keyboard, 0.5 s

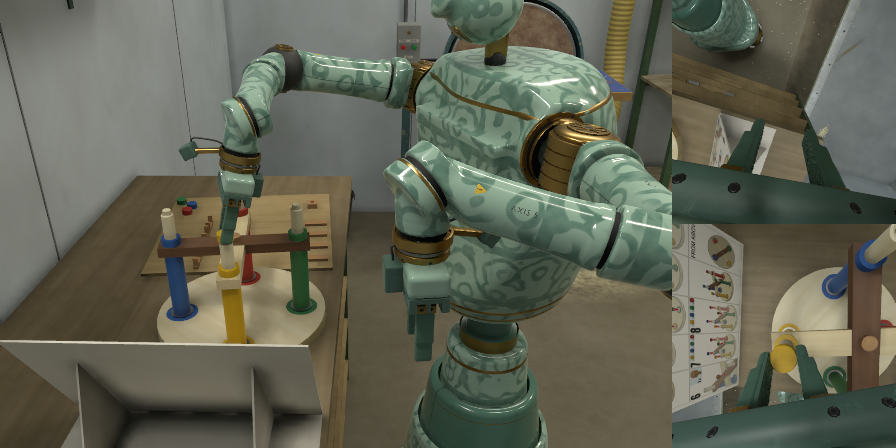R -202 494 962, -25 97 -7, -24 0 97, 27. L 94 475 627, 1 100 -1, 5 -1 -100, 44. Base. Camera 769, -1 45 89, 100 2 0

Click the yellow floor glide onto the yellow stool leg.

R> d1 f13 x27
